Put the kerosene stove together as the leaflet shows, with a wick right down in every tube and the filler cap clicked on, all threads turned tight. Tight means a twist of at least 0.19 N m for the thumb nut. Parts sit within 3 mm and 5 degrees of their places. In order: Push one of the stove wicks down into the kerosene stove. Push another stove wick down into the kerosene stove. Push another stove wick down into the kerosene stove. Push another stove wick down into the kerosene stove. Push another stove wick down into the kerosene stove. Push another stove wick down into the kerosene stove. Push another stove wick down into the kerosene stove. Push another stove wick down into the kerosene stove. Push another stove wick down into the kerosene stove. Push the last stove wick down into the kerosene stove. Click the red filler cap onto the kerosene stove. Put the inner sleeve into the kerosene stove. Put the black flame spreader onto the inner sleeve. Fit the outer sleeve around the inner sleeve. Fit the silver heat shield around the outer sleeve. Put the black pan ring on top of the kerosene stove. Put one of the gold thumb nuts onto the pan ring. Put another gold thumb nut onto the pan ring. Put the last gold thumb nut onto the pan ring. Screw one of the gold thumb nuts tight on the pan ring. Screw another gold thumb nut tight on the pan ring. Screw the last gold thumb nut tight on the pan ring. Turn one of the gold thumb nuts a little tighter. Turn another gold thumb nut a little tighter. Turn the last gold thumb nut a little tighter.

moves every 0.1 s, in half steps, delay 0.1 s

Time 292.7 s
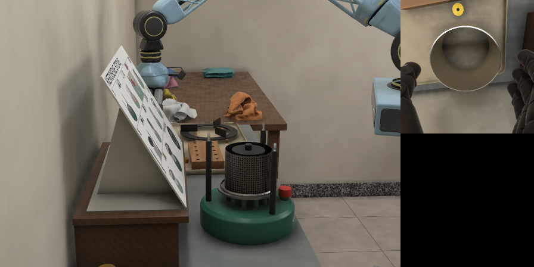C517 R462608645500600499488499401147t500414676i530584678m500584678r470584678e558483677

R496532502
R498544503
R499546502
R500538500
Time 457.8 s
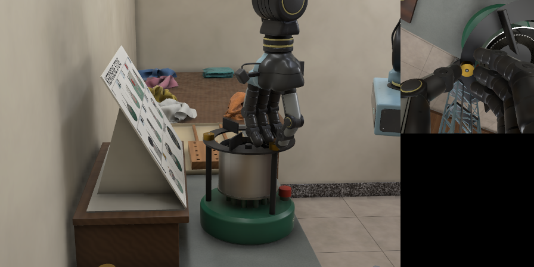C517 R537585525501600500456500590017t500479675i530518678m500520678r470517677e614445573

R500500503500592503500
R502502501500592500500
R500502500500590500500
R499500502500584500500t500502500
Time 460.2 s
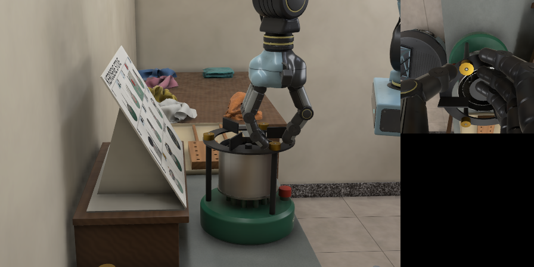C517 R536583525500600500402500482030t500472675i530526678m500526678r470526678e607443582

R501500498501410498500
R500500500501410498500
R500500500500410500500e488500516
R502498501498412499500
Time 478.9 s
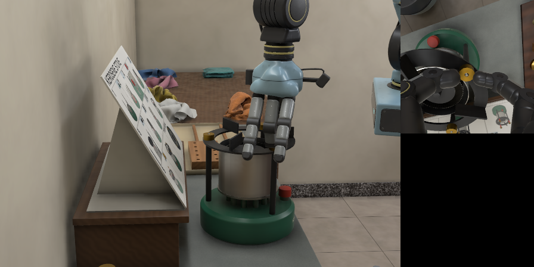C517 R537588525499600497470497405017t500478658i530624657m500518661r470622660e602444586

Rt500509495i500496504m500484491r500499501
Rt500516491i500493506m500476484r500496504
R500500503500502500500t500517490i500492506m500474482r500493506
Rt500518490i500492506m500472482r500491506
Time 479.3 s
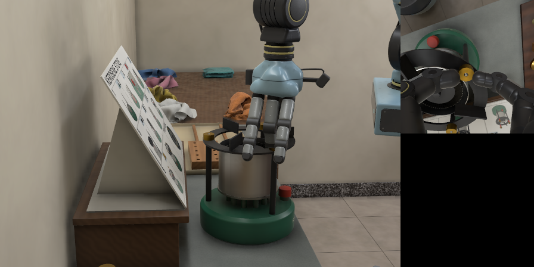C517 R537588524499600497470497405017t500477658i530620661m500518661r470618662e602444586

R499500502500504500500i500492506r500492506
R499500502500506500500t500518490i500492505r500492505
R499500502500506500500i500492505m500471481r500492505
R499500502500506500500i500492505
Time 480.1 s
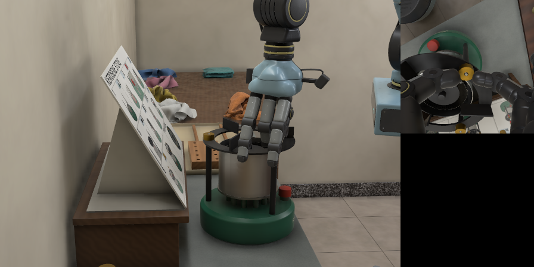C517 R537588525498600497454497411017t500478658i530600674m500518661r470601674e603444585

R499500502500530500500i500495502r500498501
R499500502500514500500
Rr500497501
Rr500498501
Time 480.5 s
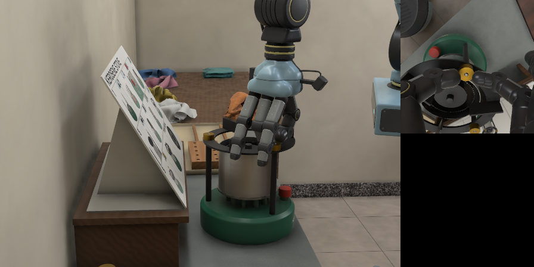C517 R537588525498600498439497421016t500478658i530594676m500517661r470598675e604444583

hold
R500500500500510500500r500498500
R500500500500522500500
R502500501500532500500
R502500501499534502500
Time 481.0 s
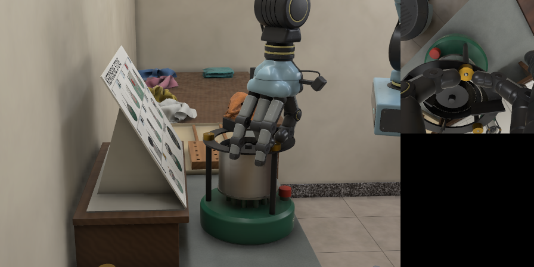C517 R536588525498600498434497425015t500478658i530594676m500517661r470594676e605444583

R500500503499524502500
R500500503500512500500
hold
hold
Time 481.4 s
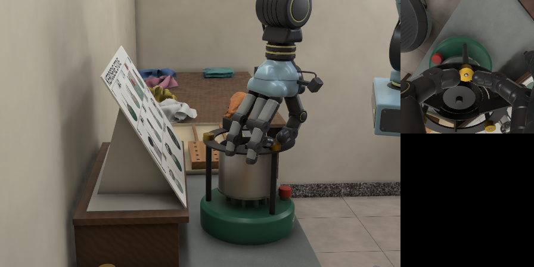C517 R537588525497600498422497437016t500478659i530594676m500517661r470594676e606444582

Rt500513493m500479488
Rt500504498m500493497
Rt500499500m500500501
Rm500501500
Rt500498500
Rm500502500
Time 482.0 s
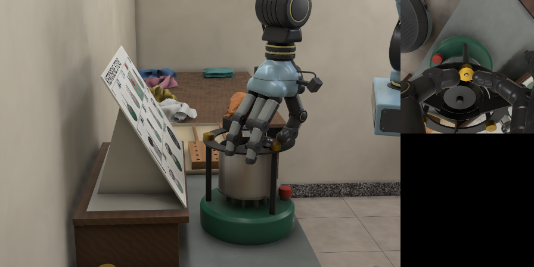C517 R537588525497600498422497438017t500477658i530594676m500518661r470594676e606444582

Rt500496500i500502499m500504500r500502499
Rt500494500i500513494m500509499r500513494
Ri500517491r500517491
Ri500517490m500505499r500520488
Rt500499500i500516489r500518488
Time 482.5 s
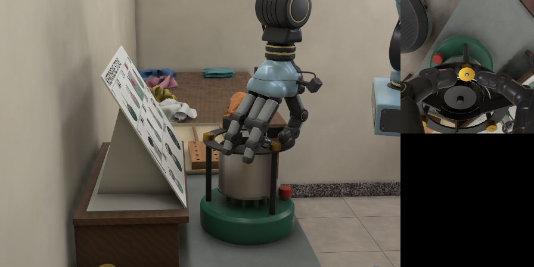C517 R537588525497600498422497438029t500473658i530605672m500525660r470604671e606444582

Ri500514490
R500494500i500510492r500508494
R500470500500494500500r500503497
R495444504500484500500i500502498
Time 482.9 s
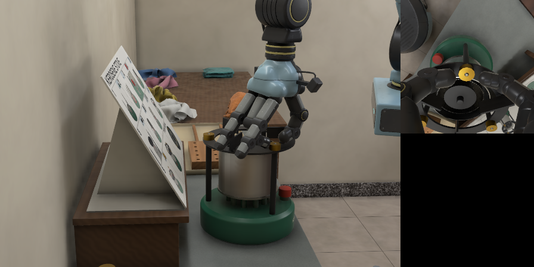C517 R537587525497600498422497438032t500471658i530622659m500527660r470623659e607443583

R472436516498468499500i500504497r500503497
R446448531498454499500
R420472542500442500500i500502498e464508520
R407494549501438498500e447518513
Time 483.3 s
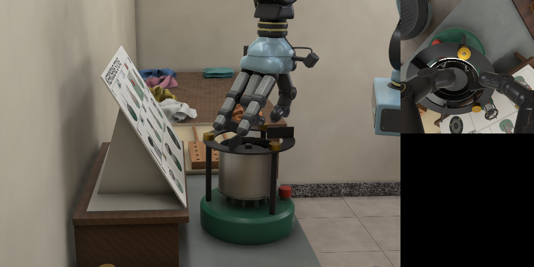C517 R531576528498600497437496422032t500471658i530624658m500527660r470622660e606441589

R403504551501438498500
R404506553500440500500
R420502545499448502500
R440502535500460500500
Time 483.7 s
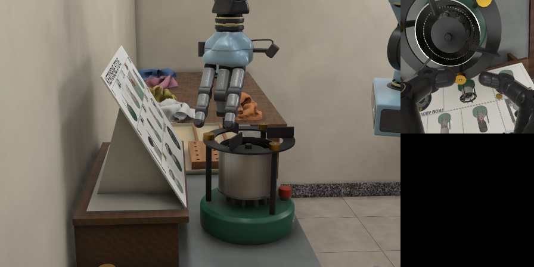C517 R510576538500600497479497402032t500471658i530625657m500527660r470622659e594445592

R468502518500480500500
hold
R503498500500500503500
hold
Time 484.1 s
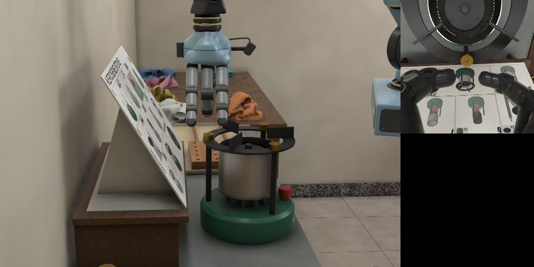C517 R502576543501600497497497400032t500471658i530624657m500527660r470622659e588448594

hold
R500518500
R501536498
R501546498
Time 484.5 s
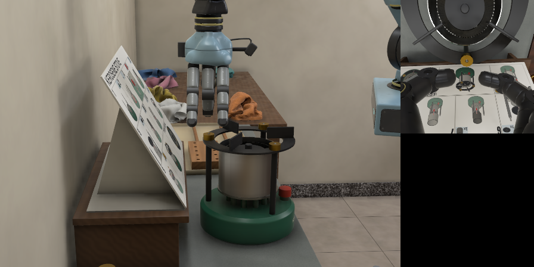C517 R502577543499600497497497400032t500471658i530624657m500527660r470622659e588448594

R501544498
R500536500
R500526500
R500514500
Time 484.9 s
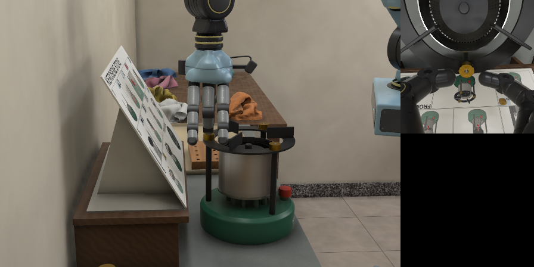C517 R502586542500600497497497400032t500471658i530624657m500527660r470622659e584451592

R502504501
hold
Rt500504500m500496500r500502498
Rt500505500m500495500
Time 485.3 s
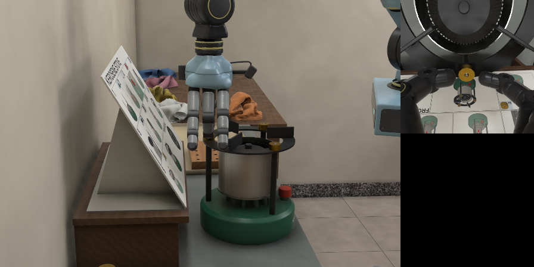C517 R502588542500600497497497400032t500471658i530624657m500527660r470622659e583451592

Rm500495500
Rt500504500m500495500r500503497
Rm500495500
Rt500503499m500495500
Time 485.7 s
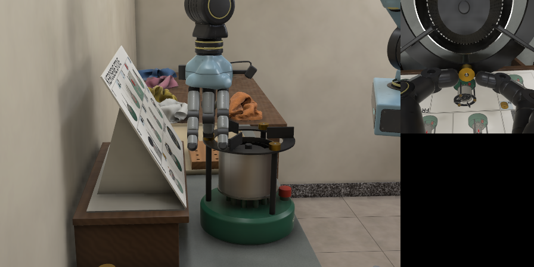C517 R502588542500600497497497400022t500476658i530624657m500521660r470621660e583451592

Rt500504499m500495500
Rm500498500
Rt500502498m500495497
Rt500508495i500495505m500485491r500500499
Rt500514491i500493506m500475484r500497503
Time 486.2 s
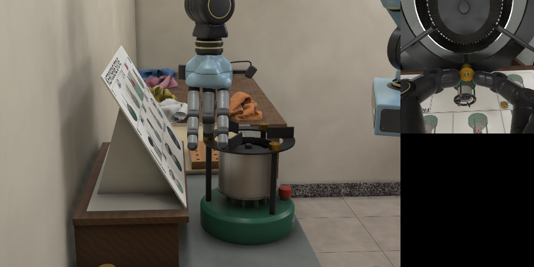C517 R502588542500600497497497400016t500478658i530624657m500518661r470621660e583451592

Rt500517490i500493506m500473482r500494505
Ri500492506m500471482r500494505
R500500500500504500500t500518490i500492506r500493505
Ri500492506r500494504
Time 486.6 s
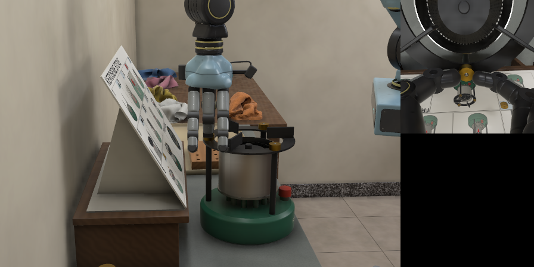C517 R502588542500600497497497400016t500478658i530615665m500518661r470614666e583451592

R499500502500504500500i500492505m500471481r500496503
R499502502500506500500i500492505r500495503
R499502502500506500500
R500502500500512500500i500494503r500498501
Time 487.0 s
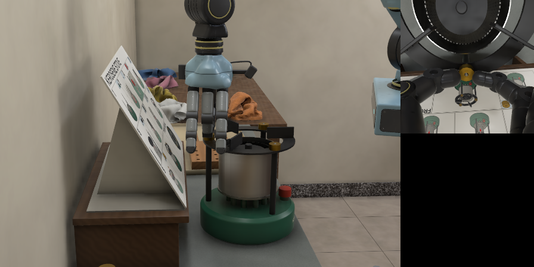C517 R502588542499600497493497400016t500479659i530606671m500517661r470607671e584451591

R500502500500524500500r500497501
R500502500500534500500i500496502r500496502
R499502502500536500500i500495502r500495502e511500483
R499502502500536500500r500495503
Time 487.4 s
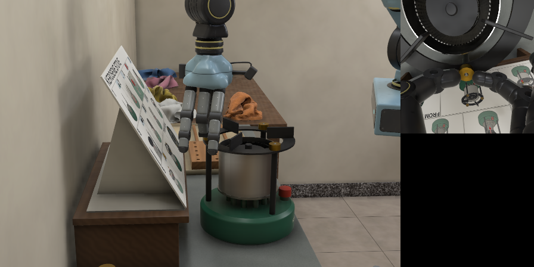C517 R502588542499600497472497404016t500479659i530599674m500517661r470602673e585451589

R500500500500538500500
R500500500500538500500i500497501r500495502
R500502500500538500500r500498501
R499502502499530502500
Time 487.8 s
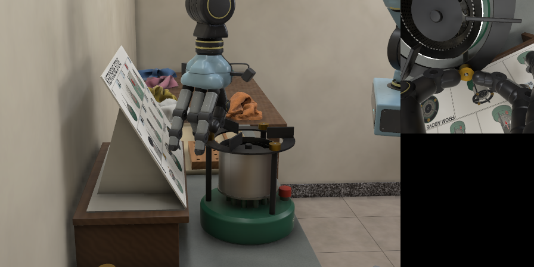C517 R502588542499600498450497413016t500478659i530595676m500517661r470597676e586451587

Rr500498500
R500500500500504500500r500499500
Rm500471480r500498500
hold
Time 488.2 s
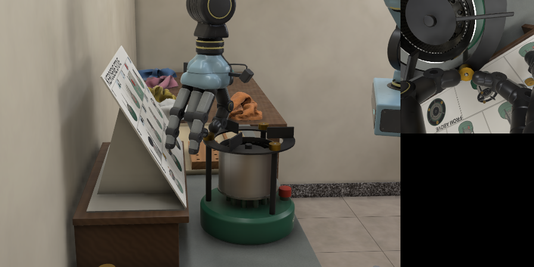C517 R502588542499600498442497418016t500478659i530594676m500517661r470595676e587451586

Rt500509495m500484491
Rt500500499m500499500
Rt500499500m500501500r500501500
Rt500499500
Rt500499500m500502500
Rt500498500m500502500
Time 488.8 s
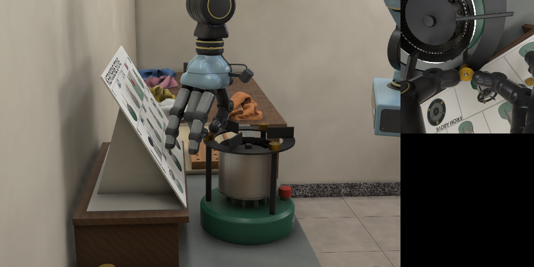C517 R502588542498600497442497419017t500478659i530594676m500518661r470596676e587451586

Rt500495500i500513494m500505500r500512494
Rt500497499i500517491m500505499r500519489
Ri500517490r500522486
Ri500516489m500501499r500516489
Ri500514490r500511491
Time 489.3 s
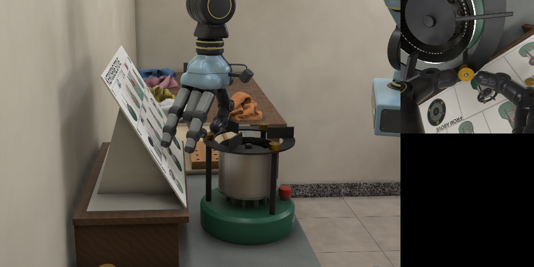C517 R502588542498600497442497419025t500474658i530609669m500523660r470612667e587451586

Ri500510492r500506495
R499500502500482500500i500505495
R500500503500450500500r500502498
R500500503500428500500i500502498r500501499
